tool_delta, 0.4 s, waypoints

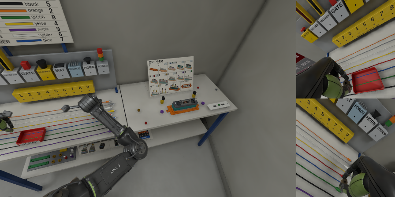R -272 645 475, 1 100 -1, -28 1 96, 3, tips 15 34 125, 16 59 126, 6 44 68, -10 42 60, -22 41 54. L -664 645 357, 0 100 0, 52 0 -85, 2, tips 14 -35 124, 16 -60 125, 7 -44 68, -10 -42 60, -22 -41 54. Base. Camera 815, 5 72 69, 100 -7 0

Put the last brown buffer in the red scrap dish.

R497500501500500500497t500503499i501496499m500500500r500499499l500500500 L500496503500500507498t500496499i501503499m500500499r500500499l500500500 B500501500
